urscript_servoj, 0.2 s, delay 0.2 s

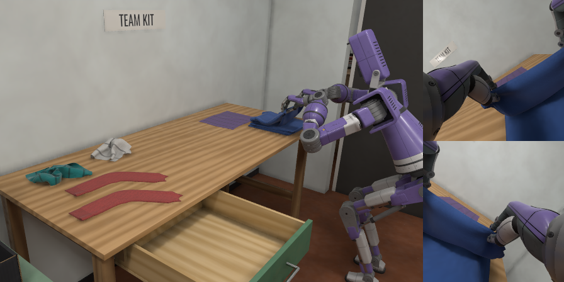R joints 110 43 -72 135 12 -95 78, 562 -95 936, 59 -1 -81, 81 -2 59, 3, tips 15 33 125, 22 51 126, 2 50 127, -13 47 122. L joints 89 36 -48 134 7 -93 57, 569 93 937, 58 -2 -81, -81 2 -58, 3, tips 15 -33 125, 22 -51 126, 2 -50 127, -13 -48 122. Torso joints 265. Base. Camera -197 2020 1491, 51 -78 -35, -83 -56 3
servoj([1.9146, 0.7551, -1.2607, 2.3614, 0.2164, -1.6557, 1.3622]) # right
rq_move(247) # right
set_thumb([0.015, 0.033, 0.125]) # right
set_index([0.022, 0.051, 0.126]) # right
set_middle([0.002, 0.050, 0.127]) # right
set_ring([-0.013, 0.047, 0.122]) # right
servoj([1.5482, 0.6221, -0.8450, 2.3409, 0.1192, -1.6201, 0.9962]) # left
rq_move(248) # left
set_thumb([0.015, -0.033, 0.125]) # left
set_index([0.022, -0.051, 0.126]) # left
set_middle([0.002, -0.050, 0.127]) # left
set_ring([-0.013, -0.048, 0.122]) # left
set_torso([0.265])
set_base([0.000, 0.000, 0.0000])

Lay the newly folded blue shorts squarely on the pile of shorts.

servoj([1.8744, 0.7725, -1.3172, 2.4156, 0.1091, -1.6709, 1.4052]) # right
rq_move(255) # right
set_thumb([0.020, 0.071, 0.107]) # right
set_index([0.018, 0.028, 0.115]) # right
set_middle([0.005, 0.037, 0.119]) # right
servoj([1.4860, 0.6531, -0.8858, 2.3954, 0.0220, -1.5984, 1.0364]) # left
rq_move(255) # left
set_thumb([0.020, -0.071, 0.107]) # left
set_index([0.019, -0.029, 0.115]) # left
set_middle([0.005, -0.037, 0.120]) # left
set_ring([-0.013, -0.047, 0.122]) # left
